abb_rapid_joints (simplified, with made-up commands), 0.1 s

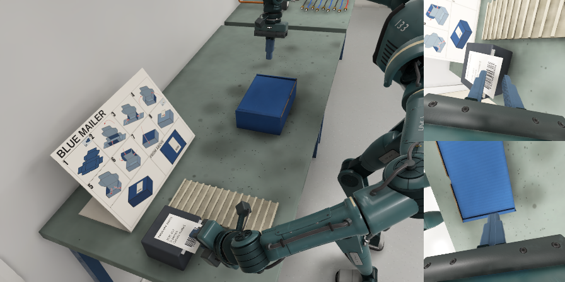R joints 90 32 -83 87 96 -87 -36, 511 -103 173, 0 21 -98, 100 1 0, 0. L joints 45 89 -70 63 156 -44 -159, 461 631 80, 72 -26 -64, -66 2 -75, 31. Torso joints 414. Base. Camera 195 972 773, 37 -65 -67, -91 -40 -11
T_ROB_R: MoveAbsJ [89.8,32.3,-82.9,87.0,96.4,-87.2,-35.6], v10, fine, tool0;
T_ROB_R: g_MoveTo 0.0;
T_ROB_L: MoveAbsJ [45.3,88.5,-70.0,63.1,156.0,-43.9,-159.0], v10, fine, tool0;
T_ROB_L: g_MoveTo 30.9;
Set_torso [413.5];
Set_base [0.0,0.0,0.0];

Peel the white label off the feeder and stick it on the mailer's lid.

T_ROB_L: g_MoveTo 0.2;
